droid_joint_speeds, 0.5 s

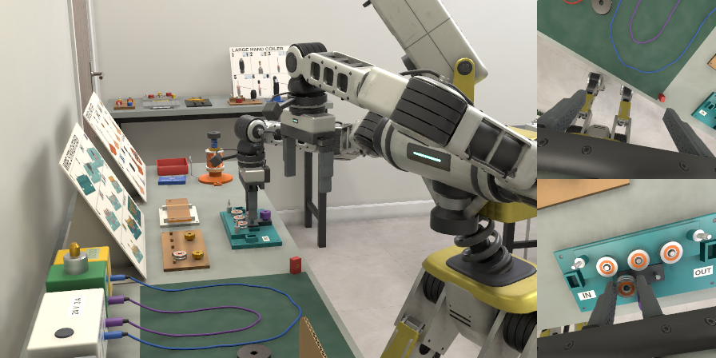R joints -49 62 60 123 -102 105 -154, 241 -475 875, 1 0 -100, -31 -95 0, 29. L joints 117 3 -84 89 -63 97 -91, 335 -67 1077, 0 0 -100, 0 -100 0, 110. Torso joints 348. Base. Camera 956 931 1413, -46 -84 -28, -88 48 -1

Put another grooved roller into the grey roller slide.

[-0.02, -0.02, -0.06, -0.01, -0.05, -0.06, -0.02, 1.00, 0.00, 0.00, 0.00, 0.00, 0.00, 0.00, 0.00, 0.00, 0.000, 0.000, 0.000, 0.000]
